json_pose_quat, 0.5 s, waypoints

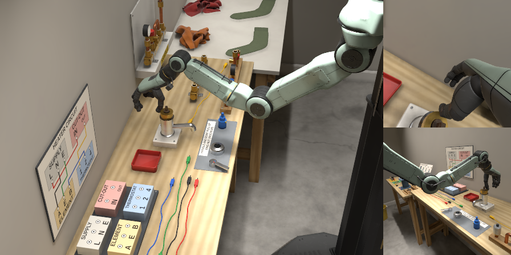R 714 -391 146, 1 0 -100, 89 -45 1, 58, tips 15 25 147, 31 102 150, 8 102 149, -13 49 79. Base. Camera 865 1448 1471, -13 -78 -61, -98 18 -1
{"arm": {"position": [0.714, -0.391, 0.146], "rotation": [0.002, 0.852, 0.523, 0.003], "gripper": 0.058, "thumb": [0.015, 0.025, 0.147], "index": [0.031, 0.102, 0.150], "middle": [0.008, 0.102, 0.149], "ring": [-0.013, 0.049, 0.079]}, "base": [0.000, 0.000, 0.000]}

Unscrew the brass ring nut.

{"arm": {"position": [0.689, -0.364, 0.145], "rotation": [0.002, 0.867, 0.498, 0.002], "gripper": 0.076, "thumb": [0.023, 0.006, 0.149]}, "base": [0.000, 0.000, 0.002]}
